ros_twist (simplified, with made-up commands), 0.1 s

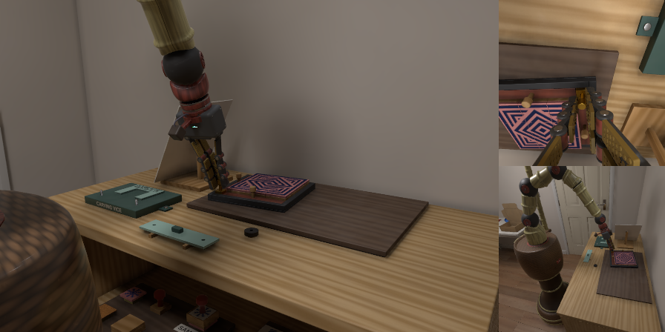R 623 210 63, 35 5 -94, -25 97 -5, 12. Base. Camera 14 -480 319, 70 68 -24, 69 -72 -1

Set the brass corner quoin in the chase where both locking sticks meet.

twist: {linear: {x: 0.000, y: -0.001, z: -0.012}, angular: {x: 0.00, y: 0.00, z: 0.00}}
gripper: {position: 0.008}
cmd_vel: {linear: {x: 0.000, y: 0.000}, angular: {z: 0.00}}
